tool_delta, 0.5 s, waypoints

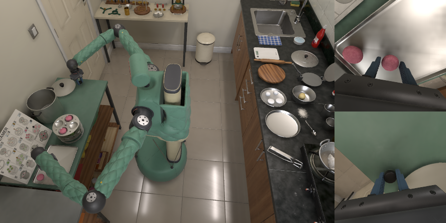R -809 1471 1443, -1 100 0, -50 -1 -86, 30. L -809 1470 636, 0 100 0, 76 0 65, 51. Base. Camera 2274, -2 80 60, 100 2 0

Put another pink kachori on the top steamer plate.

R500500500500501500470 L500500502500501499493 B500500500
